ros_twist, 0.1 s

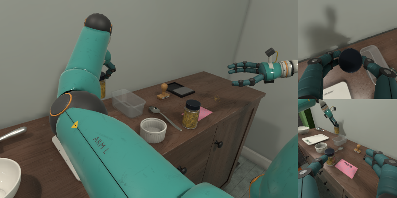R 438 -381 194, 78 55 -30, 60 -79 15, 94, tips 0 -58 145, 12 53 146, -12 53 146. L 769 10 158, 54 -21 -81, -39 -92 -2, 46, tips 0 39 145, 12 -22 146, -12 -25 147. Camera 132 330 432, 65 -61 -46, -65 -75 7

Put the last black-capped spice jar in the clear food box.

right_twist: {linear: {x: 0.086, y: 0.052, z: -0.031}, angular: {x: -0.11, y: 0.54, z: -0.42}}
right_gripper: {position: 0.086}
right_thumb: {thumb_x: 0.000, thumb_y: 0.000, thumb_z: 0.000}
right_index: {index_x: 0.000, index_y: -0.013, index_z: 0.000}
right_middle: {middle_x: 0.000, middle_y: -0.013, middle_z: 0.000}
left_twist: {linear: {x: -0.064, y: -0.187, z: 0.045}, angular: {x: 0.00, y: 0.00, z: -0.16}}
left_gripper: {position: 0.031}
left_thumb: {thumb_x: 0.000, thumb_y: 0.000, thumb_z: 0.000}
left_index: {index_x: 0.000, index_y: 0.000, index_z: 0.000}
left_middle: {middle_x: 0.000, middle_y: 0.000, middle_z: 0.000}
